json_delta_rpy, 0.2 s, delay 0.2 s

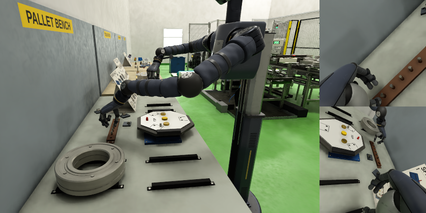R 440 -309 194, -1 0 -100, 58 82 -1, 38, tips 15 20 124, 24 73 126, 6 73 125, -10 40 65, -22 39 59. L 684 136 70, 0 0 -100, -99 14 0, 25, tips 14 -27 124, 24 -66 126, 6 -66 126, -10 -40 66, -21 -39 59. Base. Camera 496 1029 463, -6 -94 -32, -100 7 0

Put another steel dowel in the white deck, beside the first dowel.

{"left": {"position": {"x": 0.1, "y": -0.1, "z": -15.2}}}
